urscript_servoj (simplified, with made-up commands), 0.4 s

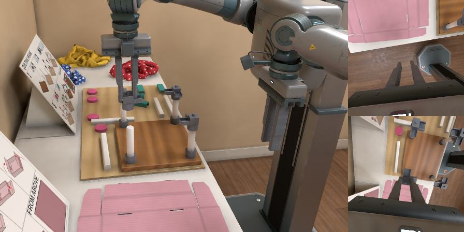R joints 107 -10 -99 60 -69 88 -23, 623 173 244, -1 -1 -100, -100 -2 1, 27. L joints 85 95 -66 141 105 -102 47, 313 450 221, 0 0 -100, -2 -100 0, 31. Torso joints 694. Base. Camera 713 1100 640, -21 -87 -45, -97 22 4
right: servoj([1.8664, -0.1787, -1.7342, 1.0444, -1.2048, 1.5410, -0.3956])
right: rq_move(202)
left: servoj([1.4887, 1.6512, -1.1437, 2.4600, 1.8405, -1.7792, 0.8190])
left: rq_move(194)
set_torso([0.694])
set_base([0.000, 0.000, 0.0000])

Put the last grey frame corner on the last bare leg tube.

right: servoj([1.8159, -0.2365, -1.7636, 1.0007, -1.2432, 1.4898, -0.3600])
right: rq_move(255)
left: servoj([1.4892, 1.6511, -1.1433, 2.4609, 1.8419, -1.7785, 0.8199])
set_base([0.000, 0.000, 0.0001])
